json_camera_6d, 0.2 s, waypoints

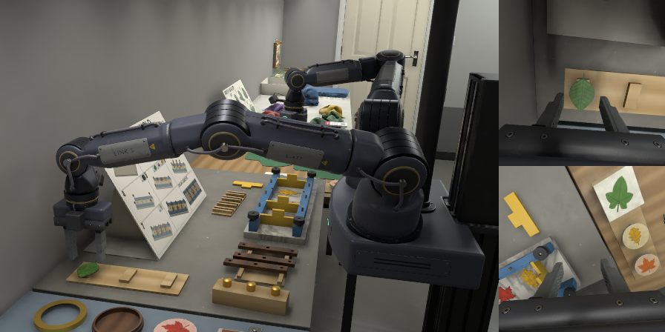R 144 -73 1646, -3 95 32, 57 -24 79, 57. L -352 192 1046, -3 95 31, 99 8 -15, 54. Base. Camera 570, 3 -95 -31
{"right": {"position": [0.144, -0.073, 1.646], "rotation": [-0.823, -0.205, 0.530, 0.568, -0.243, 0.786], "gripper": 0.057}, "left": {"position": [-0.352, 0.192, 1.046], "rotation": [0.168, -0.300, 0.939, 0.985, 0.079, -0.151], "gripper": 0.054}, "base": [0.000, 0.000, 0.000]}

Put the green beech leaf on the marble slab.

{"right": {"position": [0.144, -0.073, 1.646], "rotation": [-0.823, -0.205, 0.530, 0.568, -0.243, 0.786], "gripper": 0.057}, "left": {"position": [-0.354, 0.216, 1.053], "rotation": [0.168, -0.299, 0.939, 0.985, 0.081, -0.150], "gripper": 0.054}, "base": [0.000, 0.000, 0.000]}
